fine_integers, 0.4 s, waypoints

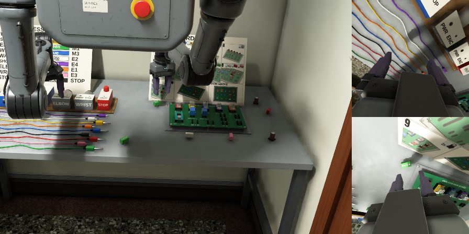R 544 -99 78, 0 0 -100, 51 -86 0, 43. L 381 320 103, 0 0 -100, 64 -77 0, 94. Base. Camera -847 -104 696, 88 -4 -47, -1 -100 5
54413,-9891,7774,-30295,-8246,8,4290,38080,32030,10281,29532,10670,-4,9400,0,0,0

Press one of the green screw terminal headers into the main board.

55373,-8130,4504,-30033,-9075,-40,4290,38009,31983,10254,29521,10666,-24,9400,-1,-57,-1
